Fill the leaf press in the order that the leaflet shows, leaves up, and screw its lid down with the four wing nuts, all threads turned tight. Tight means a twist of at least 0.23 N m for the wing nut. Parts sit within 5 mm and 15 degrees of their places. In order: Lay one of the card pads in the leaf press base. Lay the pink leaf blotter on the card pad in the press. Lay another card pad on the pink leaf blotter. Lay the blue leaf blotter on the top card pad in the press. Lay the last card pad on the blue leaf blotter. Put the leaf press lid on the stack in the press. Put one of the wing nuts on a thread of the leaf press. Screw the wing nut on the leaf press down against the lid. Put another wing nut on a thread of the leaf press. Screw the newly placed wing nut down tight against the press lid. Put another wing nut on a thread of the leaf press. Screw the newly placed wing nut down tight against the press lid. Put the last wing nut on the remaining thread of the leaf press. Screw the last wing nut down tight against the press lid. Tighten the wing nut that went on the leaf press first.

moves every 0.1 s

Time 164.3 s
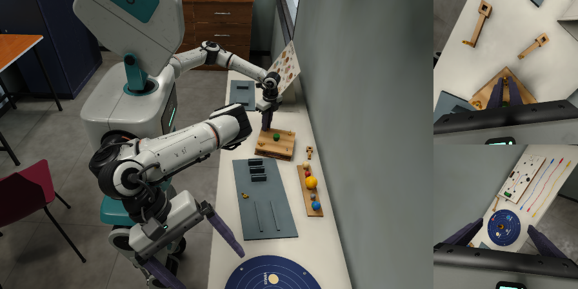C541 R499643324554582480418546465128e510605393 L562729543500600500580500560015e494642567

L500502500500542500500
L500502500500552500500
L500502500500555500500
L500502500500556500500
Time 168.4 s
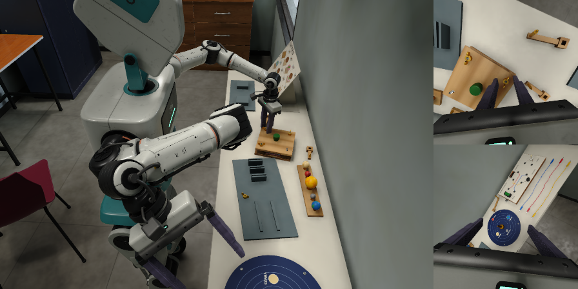C541 R499643324554582480418545465128e510605393 L562730543500600500450500587043e495640567

L500499500500446500500
L500499500500446500500
L499499500500446500500
L499499500500446500500
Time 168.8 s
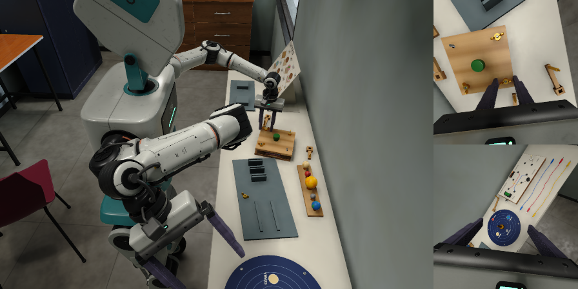C541 R500643324554582480418545465128e510605393 L562729543500600500403500522043e494641567

L500499500500446500500
L500500499500446500500e500498500
L500500499500446500500
L501500500500446500500
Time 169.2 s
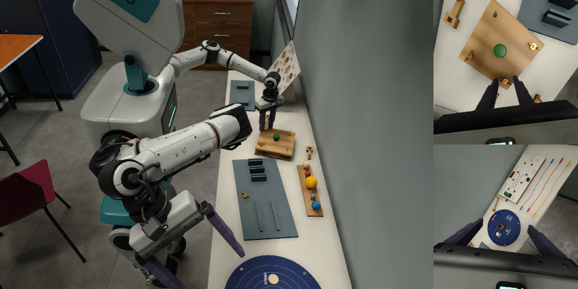C541 R500643324554582480418545465128e510605393 L562729543500600500412500452043e495641567

L500500500500446500500
L500500500500446499500
L500500500500446499500
L500500500500446500500e500499500
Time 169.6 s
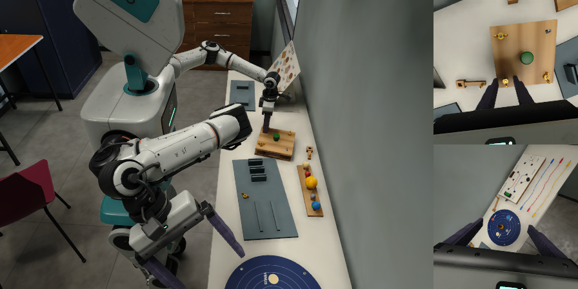C541 R499643324554582480418545465128e510605393 L562729543500600500485500401043e494641568

L500500500500446500500
L500500500500446500500
L500500500500446500500
L500500500500446500500
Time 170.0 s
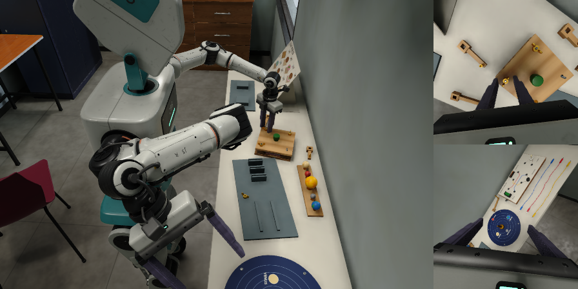C541 R499643324554582480418545465128e510605393 L562729543500600500554500416043e494642567

L500501500500446500500e500498500
L500500500500446500500
L500499500500446500500
L500500500500446500500
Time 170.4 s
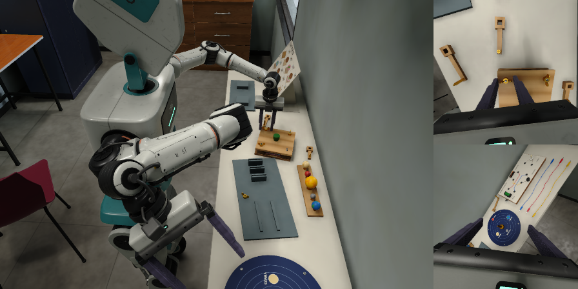C541 R499643324554582480418545465128e510604393 L562729543500600500600500493043e494641568

L500501500500448500500
L500500500500456500500
L500500500500466500500
L500500500500480500500
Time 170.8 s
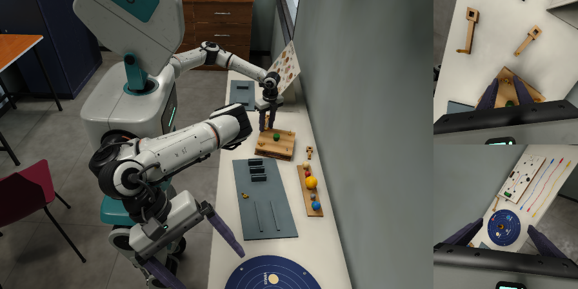C541 R499643324554582480418545465128e510604393 L562729543500600500586500551043e494642568

hold
hold
hold
L500500500500500501460
L500500500500500501460
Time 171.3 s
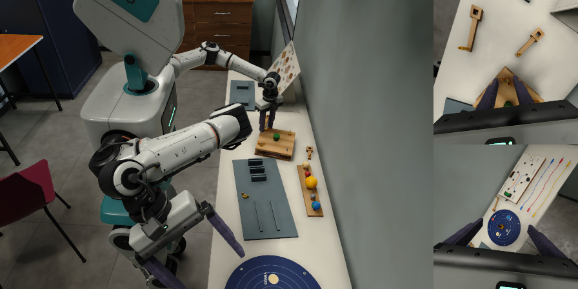C541 R499643324554582480418545465128e510604393 L562729543500600500585500553043e494642567

L500500500500500500460
L500500500500500500465
hold
hold
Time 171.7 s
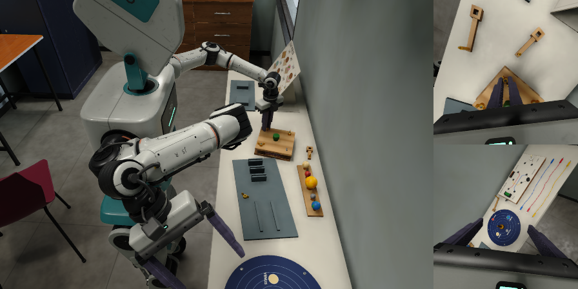C541 R499643324554582480418545465128e510604393 L562729543500600500585500553014e494642567

L500500500500508500500
L499501500500521500500
L500502500500534500500e501496500
L500502500500546500500
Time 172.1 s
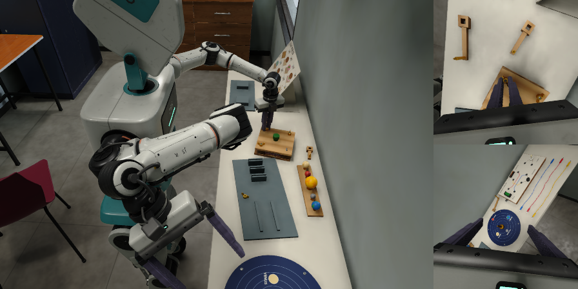C541 R499643324554582480418546465128e510605393 L562729543500600500597500526014e494641567

L500502501500552500500
L500502501500554500500
L501502500500555500500
L501502500500555500500
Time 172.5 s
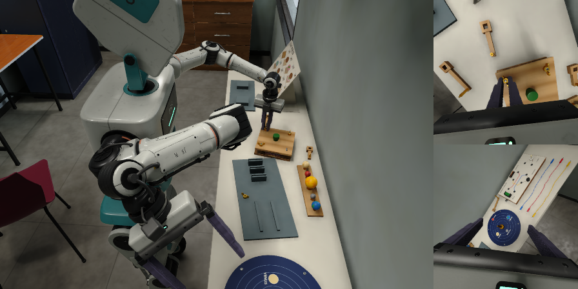C541 R499643324554582480418546465128e510605393 L562729543500600500585500448014e494641567

L501502500500554500500
L501502500500554500500
L501502500500555500500
L501502499500555500500e502497499
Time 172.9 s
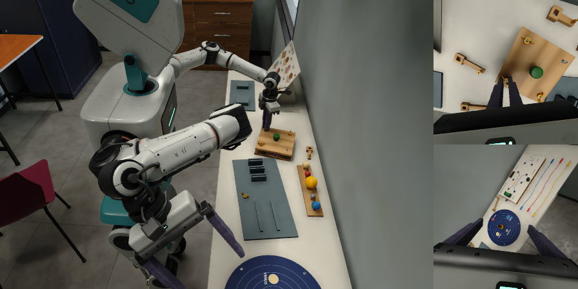C541 R499643324554582480418546465128e510605393 L562729543500600500520500402014e494642567

L500502499500554500500
L500502499500554500500
L500502499500555501500
L500502498500555501500
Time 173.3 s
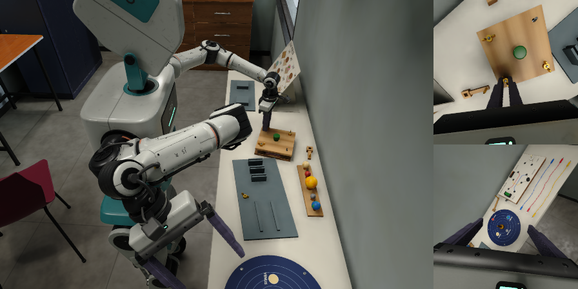C541 R499643324554582480418546465128e510605393 L562729543500600500442500419014e494641567

L500502498500555501500
L500502498499555500500
L499502498499554500500
L499502498500554501500e502498499
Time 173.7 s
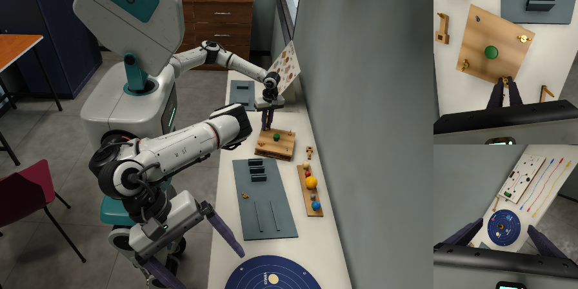C541 R499643324554582480418545465128e510605393 L562729543501600500401501488014e494641568

L499502498500555501500
L499502498500555501500
L499502499500554501500
L499502499500554501500
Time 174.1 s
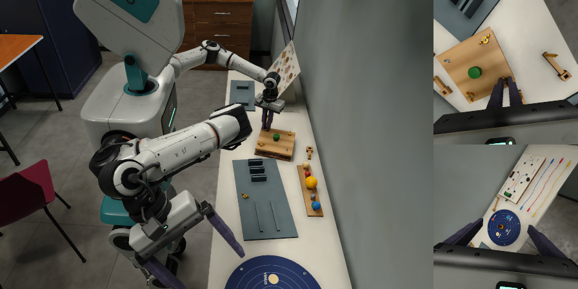C541 R499643324554582480418545465128e510605393 L563729543501600500424500565014e494641567

L498502499500555501500
L498502499500555501500
L498502500500549501500e502497499
L498501500500541501500
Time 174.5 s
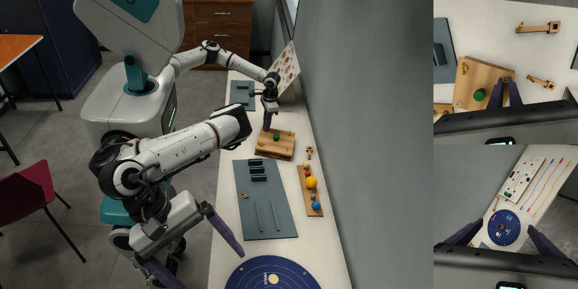C541 R499643324554582480418546465128e510605393 L563729543501600500493500600014e494640567

L499501500500528501500
hold
L499501501501502500500
hold
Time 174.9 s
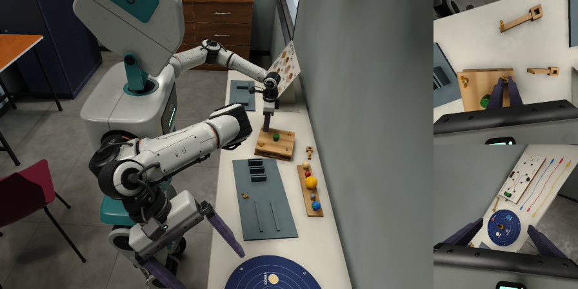C541 R499643324554582480418545465128e510605393 L562729543500600500518500598014e494640567

hold
hold
L500501501500500500529
hold
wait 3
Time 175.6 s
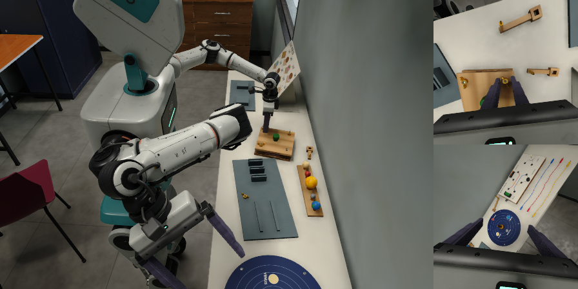C541 R499643324554582480418545465128e510605393 L562730543500600500518500598030e494640567

L501499499500500500500
L501499499500492500500
L500499499500478500500
L500500500500464500500
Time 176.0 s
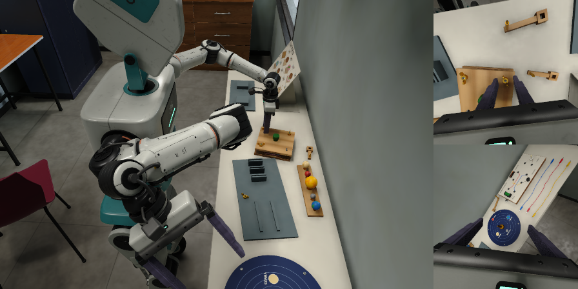C541 R499643324554582480418545465128e510605393 L562730543500600500508500600043e494640567

L500500500500452500500
L499500500500445500500
L499500499500443500500
L499500499500442500500
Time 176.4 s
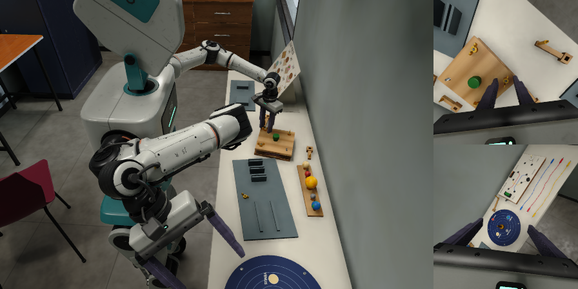C541 R499643324554582480418545465128e510605393 L562730543500600500430500572043e494641567

L499500499500442500500e500498500
L500500500500443500500
L500500500500443500500
L500500500500443500500
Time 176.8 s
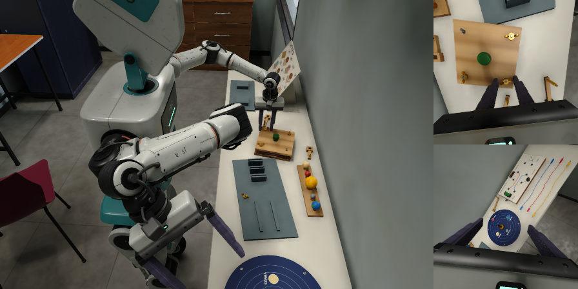C541 R499643324554582480418545465128e510604393 L562730542500600500400500492043e494641567

L500500500500442499500
L500500500500442499500
L500500500500443500500e501498500
L500500500500443500500
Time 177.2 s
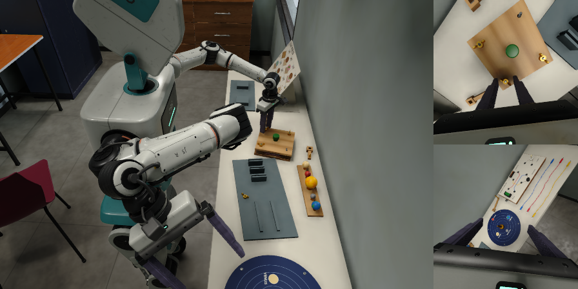C541 R499643324554582480418545465128e510605393 L562730542500600500434500425043e494641567

L500500500500443500500
L499500500500442500500
L500500500500442500500
L500500500500443500500
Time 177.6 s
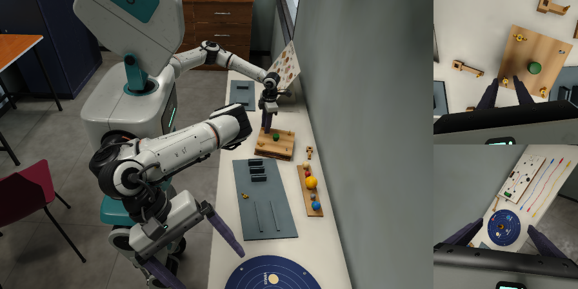C541 R499643324554582480418545465128e510605393 L562730543500600500526500403043e494642568

L500500500500443500500e500498500
L500500500500443500500
L501500500500442500500
L500500500501442500500
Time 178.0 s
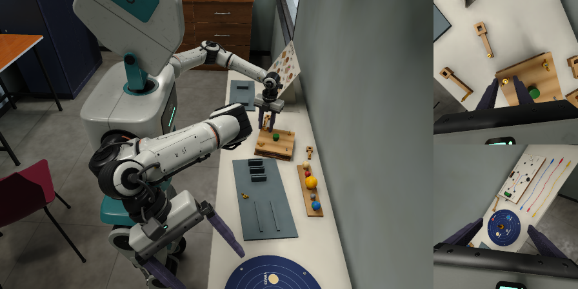C541 R499643324554582480418546465128e510604393 L562730543500600500591500458043e494641568

L500500500501443500500
L500500500500443500500
L500500500500442500500e500499500
L500500500500448500500
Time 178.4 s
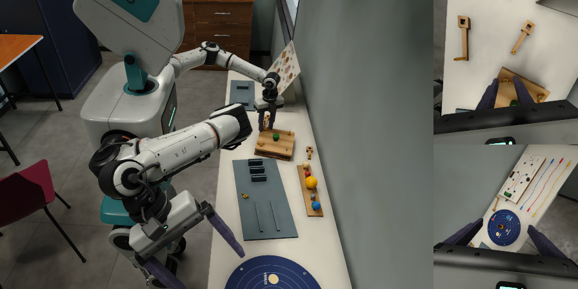C541 R499643324554582480418545465128e510604393 L562730543500600500590500543043e494642568

L500500499500457500500
L500500500500471500500
L500500500500488500500
L500500500500497500500
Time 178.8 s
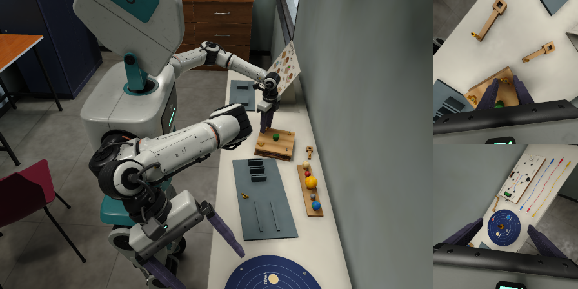C541 R499643324554582480418545465128e510604393 L562730542500600500563500577043e494642568

hold
hold
L500500500500501500460
L500500500500501500460
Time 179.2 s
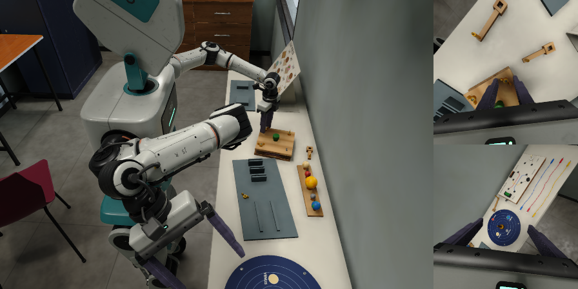C541 R499643324554582480418545465128e510604393 L562730542500600500563500577043e494642568

L500500500500500500460
hold
L500500500500500500465
hold
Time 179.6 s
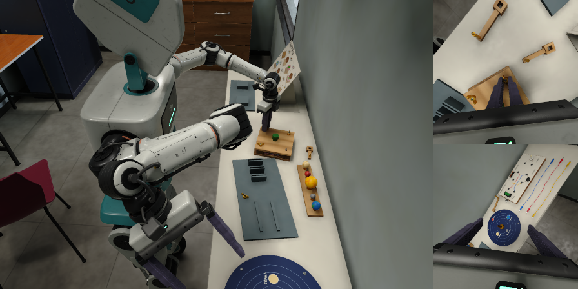C541 R500643324554582480418545465128e510604393 L562730542500600500563500578014e494642568

hold
hold
L500500500500508500500
L500501500500522500500
L500501500500536500500
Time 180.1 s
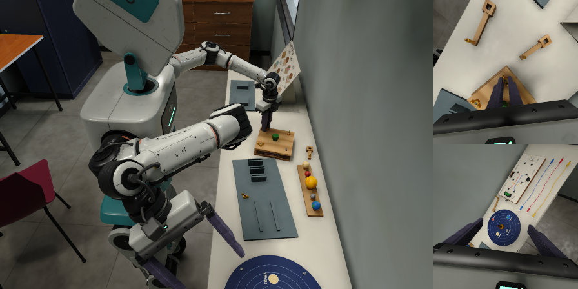C541 R499643324554582480418546465128e510604393 L562730542500600500579500561014e494642567

L500501500500548500500
L500501501500555500500e501497500
L500501501500558500500
L501502501500558500500
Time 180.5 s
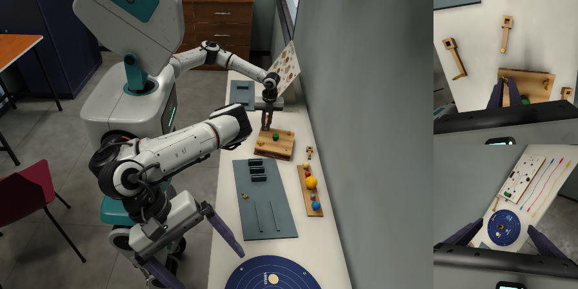C541 R499643324554582480418546465128e510605393 L562730543500600500598500483014e494641568

L501502500500558500500
L500502500500558500500
L500502500500557500500
L500502499500557500500
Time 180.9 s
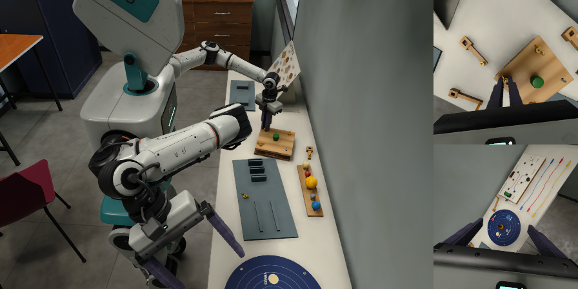C541 R499643324554582480418546465128e510604393 L562730543500600500550500414014e494642568

L501502499500558500500e502498499
L501502499500558500500
L500502499500558501500
L500502499500558501500
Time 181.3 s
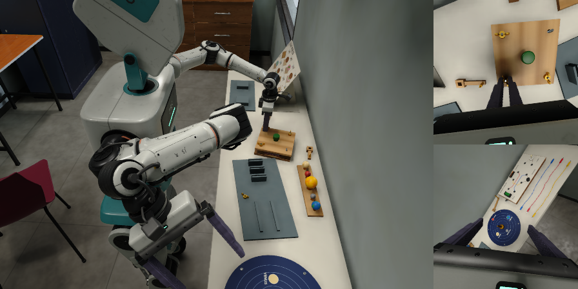C541 R499643324554582480418546465128e510604393 L562730543500600500465500406014e494641568

L500502498500558501500
L499502498500558500500
L499502498499558500500
L499502498500558501500e502497499
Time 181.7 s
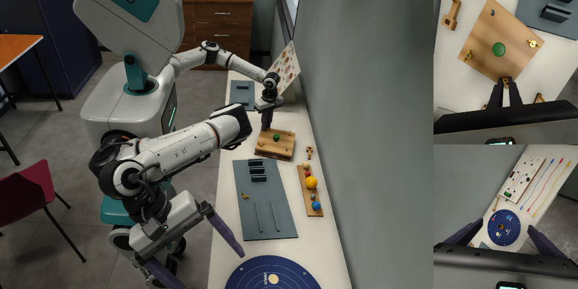C541 R499643324554582480418545465128e510604393 L562730543501600500406501467014e494641568

L499502498500558501500
L499502498500558501500
L498502498500557501500
L498502499500557501500
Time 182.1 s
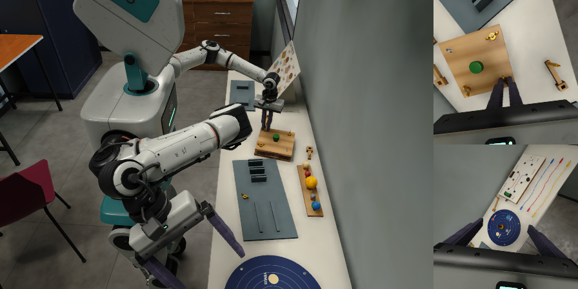C541 R499643324554582480418545465128e510605393 L562730543501600500414501551014e494641568

L499502499500558501500
L499502500500558501500
L498502500500558501500
L498501501501552501500e502498499
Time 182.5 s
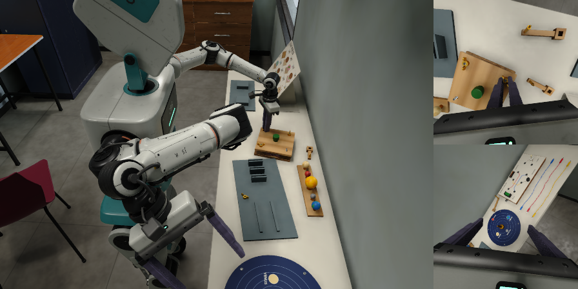C541 R499643324554582480418545465128e510605393 L562730542501600500483501599014e494641568

L498501501501543501500
L499500501500529501500
L499500500500513501500
hold
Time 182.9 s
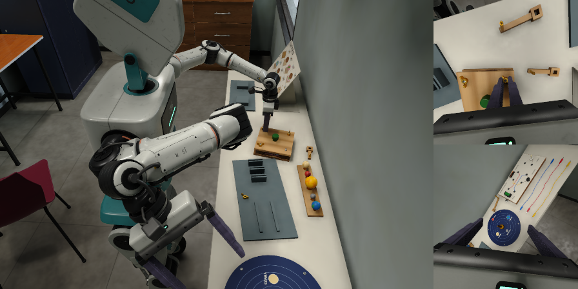C541 R500643324554582480418545465128e510604393 L562730543500600500518500598014e494640568

hold
L500500500500500500529
hold
hold
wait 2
